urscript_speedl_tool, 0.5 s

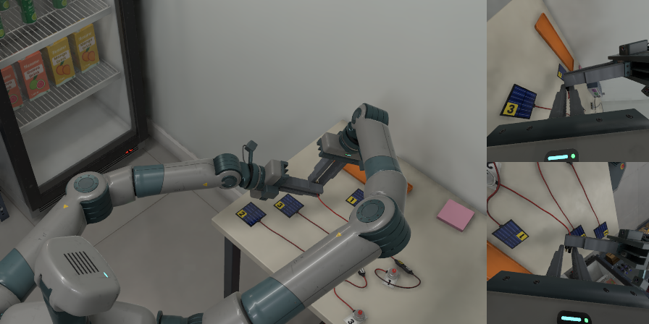R 232 1361 1129, -38 92 5, -92 -37 -9, 20. L 230 1372 1102, 92 39 10, 40 -91 -13, 8. Camera 1451, 2 75 66, 100 -3 0

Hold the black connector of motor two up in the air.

speedl(in_tool([0.014, -0.002, -0.063, 0.04, 0.06, -0.05]), a=5) # right
rq_move(201) # right
speedl(in_tool([0.000, -0.001, 0.001, -0.02, 0.00, 0.08]), a=5) # left
rq_move(255) # left
